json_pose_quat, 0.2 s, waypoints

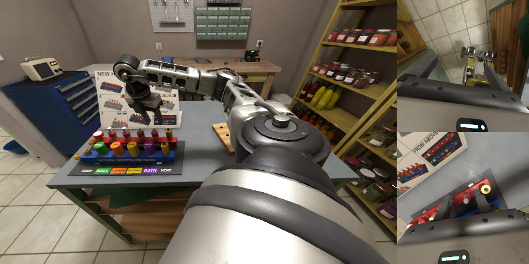R 449 -386 136, 6 -25 -97, -98 -19 -1, 51. L 305 264 318, 0 0 -100, 0 -100 0, 110. Base. Head -62 38. Camera 81 -76 427, 37 -69 -62, -88 -47 0
{"right": {"position": [0.449, -0.386, 0.136], "rotation": [0.079, 0.763, -0.633, 0.105], "gripper": 0.051}, "left": {"position": [0.305, 0.264, 0.318], "rotation": [0.000, 1.000, 0.000, 0.000], "gripper": 0.110}, "base": [0.000, 0.000, 0.000], "head": [-1.081, 0.669]}

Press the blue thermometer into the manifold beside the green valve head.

{"right": {"position": [0.402, -0.417, 0.130], "rotation": [0.084, 0.715, -0.688, 0.090]}}
